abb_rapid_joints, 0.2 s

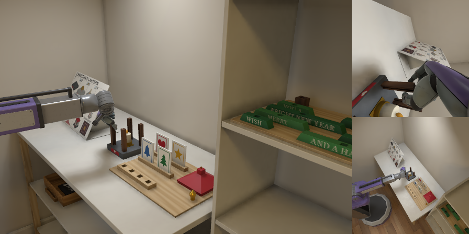R joints -5 92 122 47 -74 -122, 711 191 924, 53 20 -82, -32 95 2, 11, tips 15 26 121, 16 70 123, 7 35 83, -8 29 75, -18 31 67. Torso joints 578. Base. Camera 371 -1199 1494, 41 84 -35, 90 -43 1
MoveAbsJ [-4.6,91.7,122.2,47.4,-74.1,-122.0], vmax, fine, tool0;
g_MoveTo 11.0;
Set_thumb [15.4,26.2,121.4];
Set_index [15.5,69.5,122.6];
Set_middle [6.7,35.0,83.1];
Set_ring [-8.4,29.4,74.6];
Set_little [-17.8,31.0,66.8];
Set_torso [578.4];
Set_base [0.0,0.0,0.0];

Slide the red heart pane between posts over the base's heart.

g_MoveTo 11.3;
Set_thumb [15.3,25.9,121.5];
Set_index [15.8,69.1,122.5];
Set_middle [6.7,35.8,85.2];
Set_ring [-8.4,30.4,76.7];
Set_little [-17.4,31.6,68.9];
Set_base [0.0,0.2,0.0];
